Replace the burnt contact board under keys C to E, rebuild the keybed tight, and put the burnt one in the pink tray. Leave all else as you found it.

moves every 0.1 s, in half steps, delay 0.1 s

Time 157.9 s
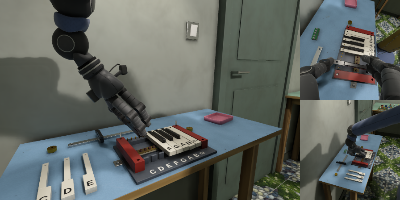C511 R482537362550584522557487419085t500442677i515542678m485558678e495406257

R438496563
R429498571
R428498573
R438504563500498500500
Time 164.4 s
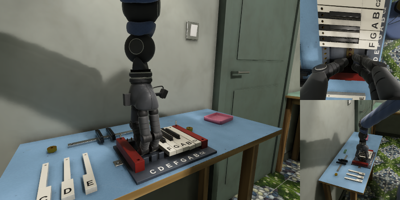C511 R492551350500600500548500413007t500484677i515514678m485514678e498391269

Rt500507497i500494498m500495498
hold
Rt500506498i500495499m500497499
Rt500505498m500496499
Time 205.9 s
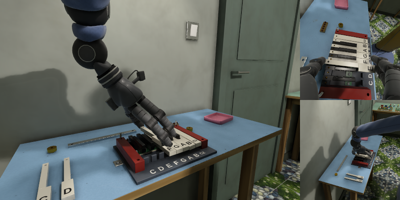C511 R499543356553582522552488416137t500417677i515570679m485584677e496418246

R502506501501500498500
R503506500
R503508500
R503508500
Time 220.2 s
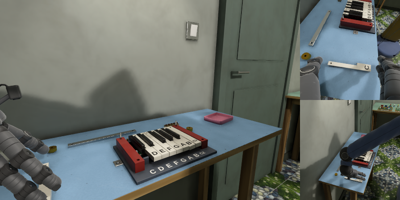C511 R439547322548582531558496419152t500408677i515591678m485591678e493418255

R503516500500498500500
R504524498
R504526498t500504500i500495500m500495500
R503520500t500512500i500487500m500488500
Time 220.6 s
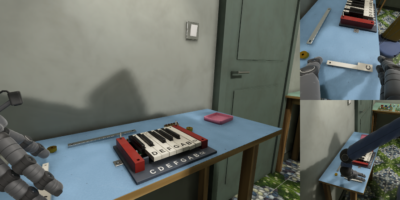C511 R440553322548582531559496419152t500409677i515590678m485590678e492422255

R503512500t500512500
Rt500511500i500489500m500489500
Rt500503501i500489500m500498501
Rt500500502i500500501m500495503
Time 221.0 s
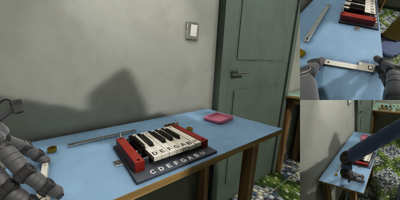C511 R440554322548582531559496419141t500417676i515576678m485585676e492423256

Rt500503502i500500501m500492503
Rt500506502i500500501m500490503
hold
Rt500508502i500496501m500489503
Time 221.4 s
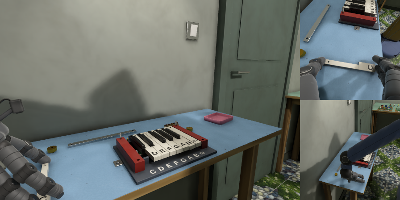C511 R440554322548582531559496419141t500417677i515574679m485585677e492423256

R504498498t500508502m500488503
R504496498
R503494500i500498500
R503492500
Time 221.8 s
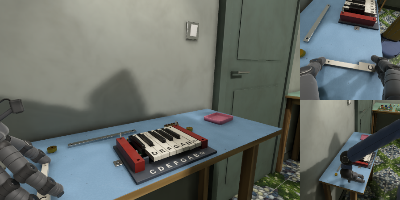C511 R440554322548582531559496419138t500418677i515571680m485585677e492422256

R504486498
R504476498
R503458500
R503444500
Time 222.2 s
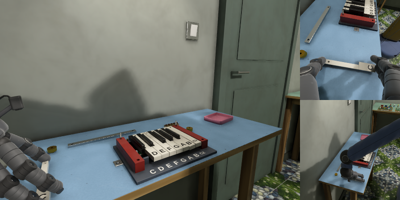C511 R440549322548582531559496419137t500418677i515570680m485585677e493419254

R504438498
R507444501
R519458508
R536474519498500499500
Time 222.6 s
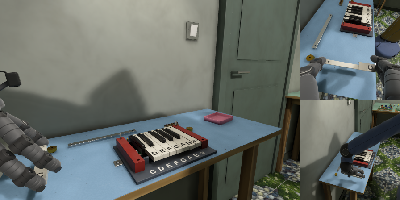C511 R441538323548582531559497419137t500418677i515569680m485585677e495411252

R560488531497502497500
R580494544497502497500
R594496553497502497500
R599496555497502497500
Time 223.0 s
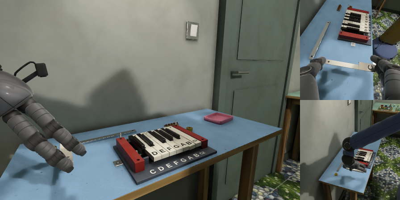C511 R454537331549582529558494419137t500418677i515569680m485585677e498410246

R603496558497500497500
R601496556497500497500
R592496552498502496500
R578498543498502496500
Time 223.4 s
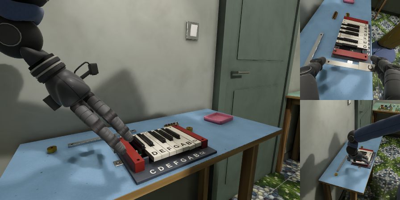C511 R479537345551582526557490418137t500418677i515569680m485585677e498413242

R557504531
R536512519
R519518508
R507520501
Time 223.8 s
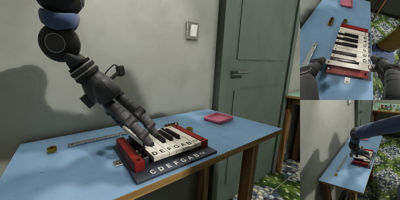C511 R487539351552582525557489418137t500418677i515569680m485585677e497418242

R501512498
Rm500487503
hold
hold
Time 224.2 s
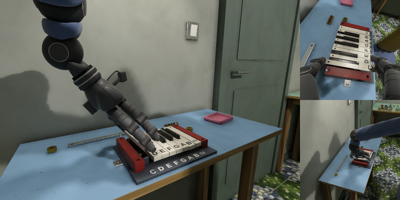C511 R487542351552582525557489418137t500417677i515569680m485584677e497419243

hold
R501500498498500499500
R500504497
R501508498
R501508498
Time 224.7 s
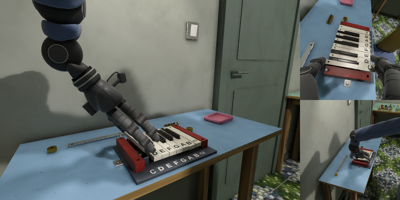C511 R487544350553581525557488418137t500417677i515569680m485584677e497420244

R503506497
R504506498
R503506500
R503506500
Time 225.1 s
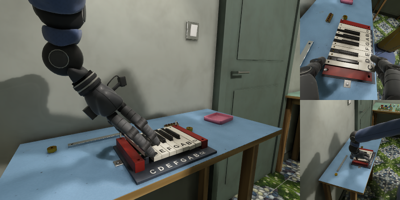C511 R487546350553581525557488418137t500417677i515569680m485584677e496421244

R501506498
R501506498502498501500e497506503
R504504498505498504500
R505502497508498506500
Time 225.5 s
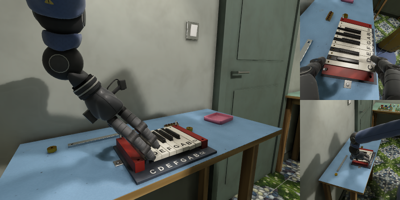C511 R487548350551582527557491419137t500417677i515569680m485584677e497422243

R504504495509498505500
R504502498507500504500
R503500500
hold
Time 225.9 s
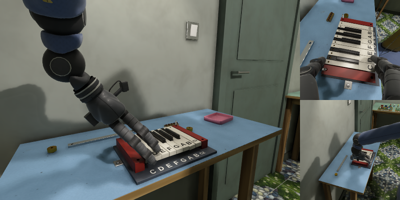C511 R487549350549582530558496418137t500417677i515569680m485584677e498424238

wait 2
Rt500504501m500494502
R501496498t500501500m500501500
Rt500498500i500502500m500502500
Rt500497500i500503500m500503500
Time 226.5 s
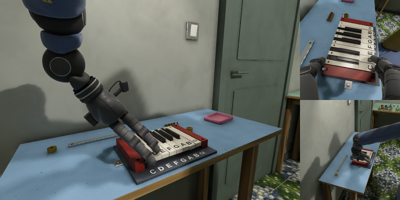C511 R487549350549582530558496418139t500416677i515570680m485586677e498424238

R504496498t500496500i500505500m500503500
Rt500493500i500514500m500505501
Rt500494500i500513500m500503501
Ri500514499
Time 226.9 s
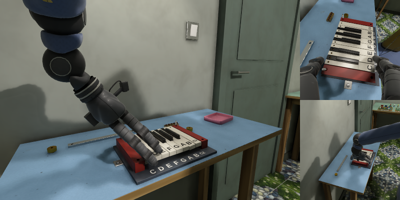C511 R487549350549582530558496418152t500409677i515582680m485592678e498424238

R503494500
R503484500i500505498m500499500
R501470498t500504500i500498499m500495500
R501452498500498500500t500512500i500489499m500487500
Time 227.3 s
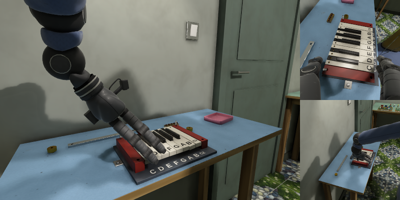C511 R487546350549582530558496419152t500409677i515589679m485590678e499422238

R501442498
R500456500499492502500t500510499i500489499m500489499
R497478503497484503500t500507499i500489499m500489499
R492490506497478503500t500507500i500488500m500488500
